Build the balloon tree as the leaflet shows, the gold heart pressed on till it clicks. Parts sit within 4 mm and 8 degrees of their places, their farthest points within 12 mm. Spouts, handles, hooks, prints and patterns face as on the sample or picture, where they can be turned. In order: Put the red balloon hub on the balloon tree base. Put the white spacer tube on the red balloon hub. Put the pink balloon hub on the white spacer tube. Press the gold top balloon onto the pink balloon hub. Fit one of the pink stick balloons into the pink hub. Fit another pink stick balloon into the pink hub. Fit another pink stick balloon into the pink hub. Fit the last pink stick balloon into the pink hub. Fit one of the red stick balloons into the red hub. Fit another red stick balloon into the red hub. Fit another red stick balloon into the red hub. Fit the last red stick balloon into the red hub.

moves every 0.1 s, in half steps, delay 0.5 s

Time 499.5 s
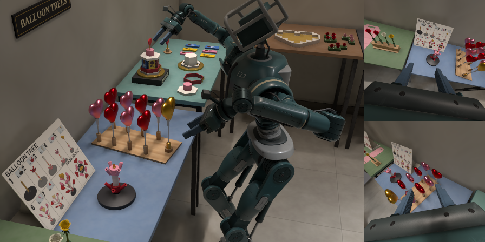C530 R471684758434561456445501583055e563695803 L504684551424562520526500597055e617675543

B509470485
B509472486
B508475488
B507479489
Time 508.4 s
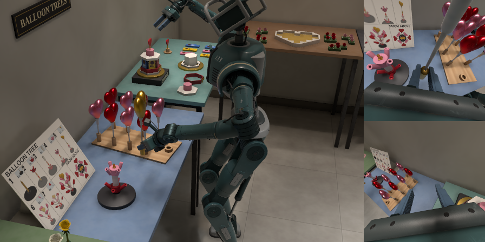C530 R467684810429561465456501590055e565695842 L458753625439562549563500578019e559693573

L497500497
hold
L500500500
hold
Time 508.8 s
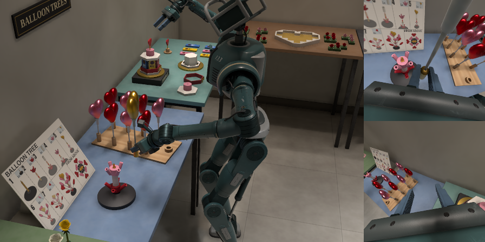C530 R467684810429561465456501590055e565695842 L453746612436562546559500581019e559692573

hold
hold
L485502495
L465502491
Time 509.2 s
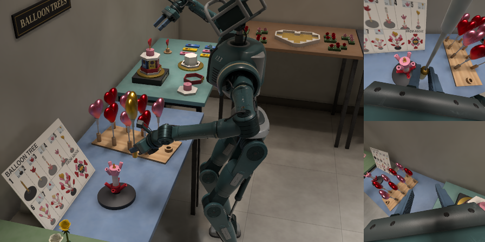C530 R467684810429561465457501590055e565695842 L452746610436562546558500582019e559692573

L443504486
L430504480
L428506479
L434506482
L454512486
L473518492
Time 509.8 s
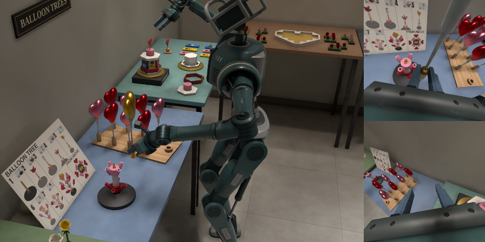C530 R468684810429561465457501590055e565695842 L449746609436562546558500581019e557696573

L489520495
L496520498
L500518500
L500516500
